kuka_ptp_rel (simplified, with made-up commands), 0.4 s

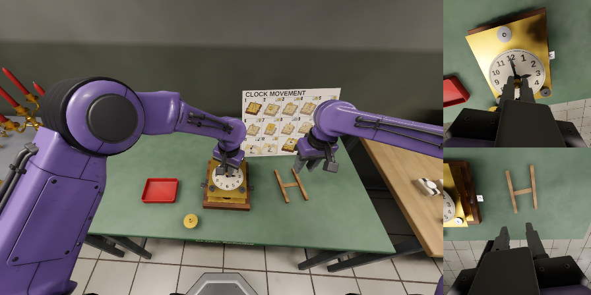R joints 129 60 49 116 -49 -91 68, 453 -263 207, 0 0 -100, 12 -99 0, 34. L joints 126 -14 31 83 -10 -54 33, 492 -24 122, -1 0 -100, -47 -88 1, 14. Torso joints 804. Base. Head 0 50. Camera 128 -1 696, 64 0 -77, 0 -100 0

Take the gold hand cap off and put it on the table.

R: PTP_REL {A1 -2.84, A2 -7.33, A3 1.34, A4 -1.71, A5 0.07, A6 5.02, A7 3.20}
L: PTP_REL {A1 1.45, A2 3.65, A3 -0.62, A4 0.50, A5 0.48, A6 -2.34, A7 -2.23}
L: GRIP(0.0)
